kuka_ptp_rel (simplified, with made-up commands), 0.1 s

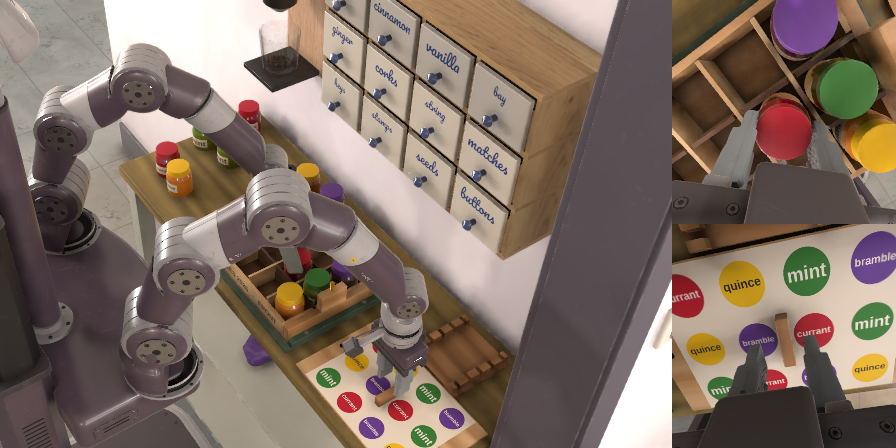R joints 31 20 23 99 1 39 -32, 392 -388 58, 1 1 -100, 0 -100 -1, 36. L joints -35 15 28 96 5 27 -14, 409 -69 75, 17 -16 -97, -71 -71 0, 47. Torso joints 547. Base. Camera -298 -1073 1357, 45 56 -70, 81 -59 4

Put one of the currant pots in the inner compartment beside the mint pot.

L: GRIP(36.9)
